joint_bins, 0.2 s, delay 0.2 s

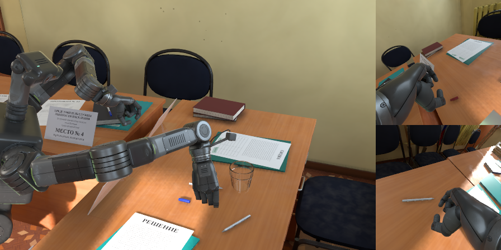R joints -42 136 55 74 -95 97 -45, 633 -433 71, 20 5 -98, -32 -94 -12, 11, tips 17 28 107, 17 66 108, 6 43 74, -10 40 66, -21 39 60. L joints 138 18 -89 117 72 -100 131, 509 -3 173, 27 -23 -93, -86 -50 -13, 11, tips 17 -28 106, 17 -66 108, 6 -43 74, -10 -40 66, -21 -39 59. Torso joints 91. Camera 161 -1347 865, 35 82 -46, 92 -40 -1

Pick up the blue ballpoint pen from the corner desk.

128 123 127 132 117 119 100 30 128 128 128 128 128 128 128 128 128 128 128 128 128 128 128 129 128 128 128 128 128 128 31 128 128 128 128 128 128 128 128 128 128 128 128 128 128 128 127
